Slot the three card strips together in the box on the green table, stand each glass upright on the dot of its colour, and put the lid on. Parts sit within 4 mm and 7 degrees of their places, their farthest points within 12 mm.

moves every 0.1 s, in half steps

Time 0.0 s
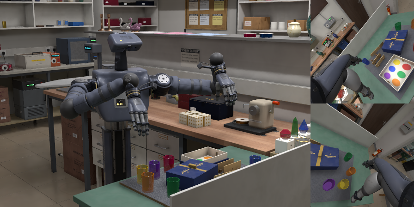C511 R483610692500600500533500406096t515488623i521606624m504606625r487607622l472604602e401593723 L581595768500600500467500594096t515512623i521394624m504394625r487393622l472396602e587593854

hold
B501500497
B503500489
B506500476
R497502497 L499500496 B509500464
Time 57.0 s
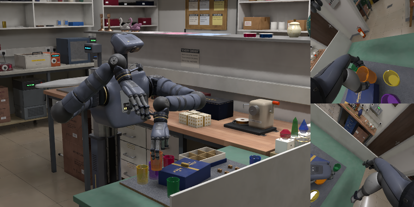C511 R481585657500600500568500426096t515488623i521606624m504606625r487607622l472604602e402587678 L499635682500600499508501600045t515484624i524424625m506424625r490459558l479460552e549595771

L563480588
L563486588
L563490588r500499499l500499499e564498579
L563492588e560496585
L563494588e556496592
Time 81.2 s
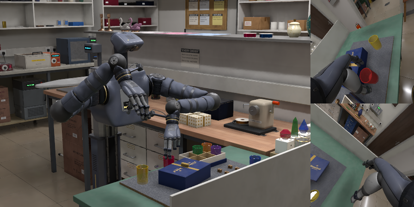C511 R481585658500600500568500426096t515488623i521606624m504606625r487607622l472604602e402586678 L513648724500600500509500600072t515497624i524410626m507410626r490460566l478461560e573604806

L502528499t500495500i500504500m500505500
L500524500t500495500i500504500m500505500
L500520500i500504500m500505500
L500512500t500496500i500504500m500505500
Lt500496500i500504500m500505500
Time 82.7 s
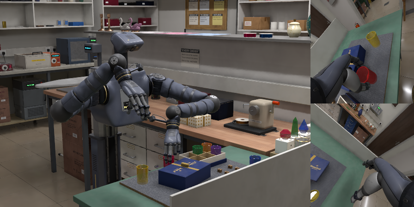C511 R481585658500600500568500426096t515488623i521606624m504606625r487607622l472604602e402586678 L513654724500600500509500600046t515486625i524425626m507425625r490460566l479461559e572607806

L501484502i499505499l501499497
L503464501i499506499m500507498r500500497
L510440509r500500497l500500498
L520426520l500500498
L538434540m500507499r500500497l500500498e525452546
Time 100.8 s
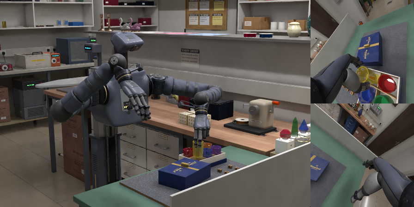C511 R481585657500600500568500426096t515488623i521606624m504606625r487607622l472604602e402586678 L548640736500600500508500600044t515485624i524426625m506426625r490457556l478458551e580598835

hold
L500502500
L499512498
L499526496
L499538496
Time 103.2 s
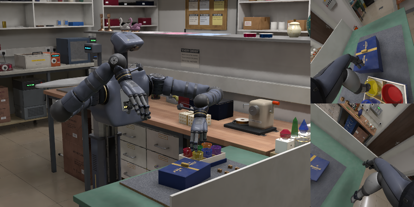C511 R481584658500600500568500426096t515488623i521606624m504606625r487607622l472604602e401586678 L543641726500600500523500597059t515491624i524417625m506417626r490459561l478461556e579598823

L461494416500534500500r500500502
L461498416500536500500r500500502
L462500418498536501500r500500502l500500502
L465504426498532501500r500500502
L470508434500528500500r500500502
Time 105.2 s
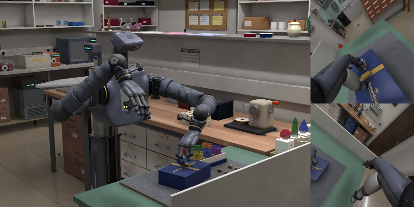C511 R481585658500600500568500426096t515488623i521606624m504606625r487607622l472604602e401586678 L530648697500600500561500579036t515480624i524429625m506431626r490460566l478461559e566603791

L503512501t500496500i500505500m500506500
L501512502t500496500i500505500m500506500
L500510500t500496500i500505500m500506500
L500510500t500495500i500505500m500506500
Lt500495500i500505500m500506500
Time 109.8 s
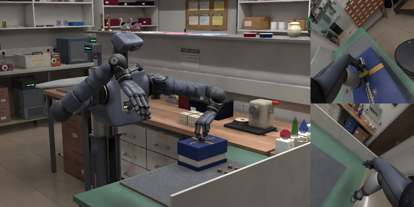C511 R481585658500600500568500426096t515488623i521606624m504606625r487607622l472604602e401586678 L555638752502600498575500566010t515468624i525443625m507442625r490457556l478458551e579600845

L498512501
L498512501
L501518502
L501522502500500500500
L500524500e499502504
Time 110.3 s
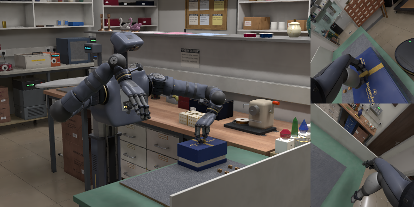C511 R481584658500600500568500426096t515488623i521606624m504606625r487607622l472604602e401586678 L555641752502600497575500566010t515468624i525443625m507442625r490457556l478458551e579601845

L500528500
L502530499
L501530502
L501530502
L501528502
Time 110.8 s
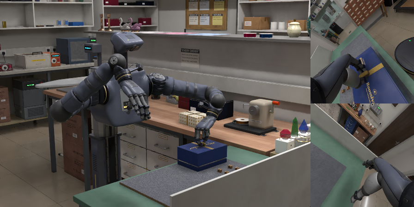C511 R481585658500600500568500426096t515488623i521606624m504606625r487607622l472604602e401586678 L555645752503600497575500566010t515468624i525443625m507442625r490457555l478458551e579602845

L500522500
hold
Lt502482494i497509497m499508496
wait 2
L500508500500500500500t501491498i500504499m500504499
L500502500t501500500i501500500m501500500
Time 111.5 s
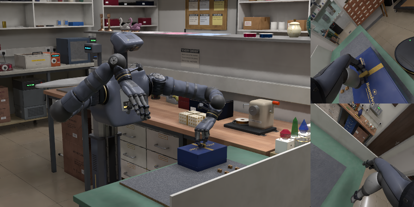C511 R481585658500600500568500426096t515488623i521606624m504606625r487607622l472604602e401586678 L555646752503600497575500566011t515468625i524443625m506442625r490457556l478458551e579602845

L500500500t501502500i501498500m500498500
L501498502498500501500t500503500i500497500m500497500
L501486502t500503500i500496500m500496500
L498468501t500507500i500491500m500491500r500501502l500501501
L498454501t500514500i500484500m500484500r500504504l501503503
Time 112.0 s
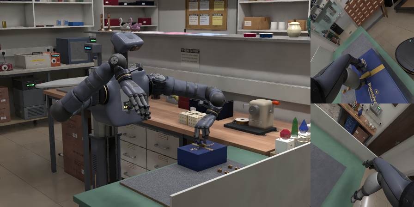C511 R481584658500600500568500426096t515488623i521606624m504606625r487607622l472604602e402586678 L555641752503600496575501566024t515474625i524436625m507435625r490457556l478459551e579601845

L499446503t500511500r500501505l500501504
L494444506i499491500r500501503l501501503
L488444513r500500506l501501506
L479450525
L472458534r500501505e499476528
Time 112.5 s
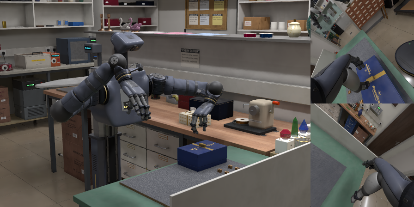C511 R481585658500600500568500426096t515488623i521606624m504606625r487607622l472604602e402586678 L551627756503600496575501566045t515484625i524424625m507423625r490459564l479461559e580596847

L464472541
L460482542
L464490536
L475494526
L488498515
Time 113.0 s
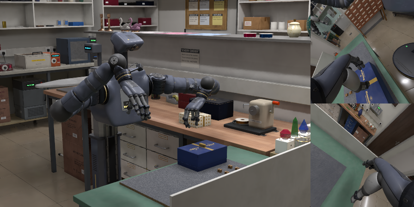C511 R481585658500600500568500426096t515488623i521606624m504606625r487607622l472604602e401586678 L543623765503600496575501566045t515484625i524424625m507423625r490460566l479461559e579593855

hold
hold
hold
hold
hold
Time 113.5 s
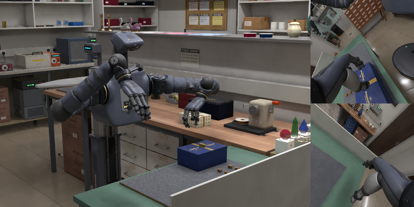C511 R481585658500600500568500426096t515488623i521606624m504606625r487607622l472604602e401586678 L543623765503600496575501566045t515484625i524424625m507423625r490460566l479461559e578593855

hold
hold
hold
hold
hold
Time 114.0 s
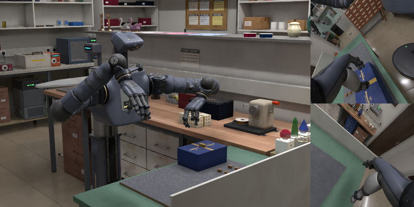C511 R481585658500600500568500426096t515488623i521606624m504606625r487607622l472604602e401586678 L543623765503600496575501566045t515484625i524424625m507423625r490460566l479461559e578593855

done
